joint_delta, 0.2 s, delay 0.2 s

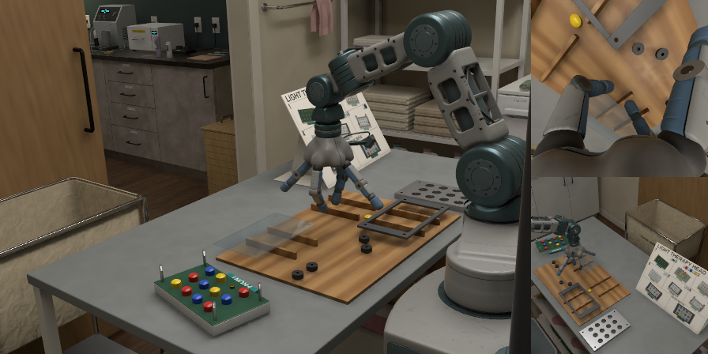R joints 72 -67 22 100 -1 59 -97, 501 -192 100, -1 1 -100, -4 100 1, 33, tips 0 -26 158, 124 0 138, 0 26 158, -124 0 138. Torso joints 580. Base. Camera -276 959 634, 61 -73 -32, -78 -63 -5

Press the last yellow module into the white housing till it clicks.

R544604543442509512380499t500500500m500500500r500500499 B500500500
